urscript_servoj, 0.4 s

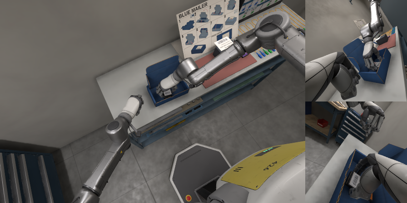R joints 73 33 -107 95 60 -17 17, 581 30 908, 0 0 -100, 21 98 0, 48, tips 13 16 134, 25 81 135, 7 81 135, -12 81 131. L joints 24 66 -61 109 -12 -2 68, 562 199 1000, 31 -36 -88, -58 66 -47, 0, tips 22 -48 87, 19 -51 134, 7 -47 81, -11 -43 71. Torso joints 893. Base. Camera 245 238 1786, 35 -11 -93, -47 -88 -7
servoj([1.2806, 0.5681, -1.8702, 1.6523, 1.0399, -0.2987, 0.3042]) # right
rq_move(136) # right
set_thumb([0.013, 0.016, 0.134]) # right
set_index([0.025, 0.081, 0.135]) # right
set_middle([0.007, 0.081, 0.135]) # right
set_ring([-0.012, 0.081, 0.131]) # right
servoj([0.4167, 1.1436, -1.0693, 1.9088, -0.2145, -0.0380, 1.1883]) # left
rq_move(255) # left
set_thumb([0.022, -0.048, 0.087]) # left
set_index([0.019, -0.051, 0.134]) # left
set_middle([0.007, -0.047, 0.081]) # left
set_ring([-0.011, -0.043, 0.071]) # left
set_torso([0.893])
set_base([0.000, 0.000, 0.0000])

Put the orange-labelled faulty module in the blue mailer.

servoj([1.3073, 0.5865, -1.8634, 1.6888, 1.0504, -0.3162, 0.3153]) # right
rq_move(89) # right
set_thumb([0.012, 0.007, 0.134]) # right
set_index([0.025, 0.094, 0.135]) # right
set_middle([0.007, 0.094, 0.135]) # right
set_ring([-0.012, 0.093, 0.131]) # right
servoj([0.4157, 1.1441, -1.0685, 1.9100, -0.2149, -0.0383, 1.1883]) # left
set_thumb([0.023, -0.047, 0.086]) # left
set_index([0.019, -0.052, 0.134]) # left
set_base([0.000, 0.000, -0.0001])
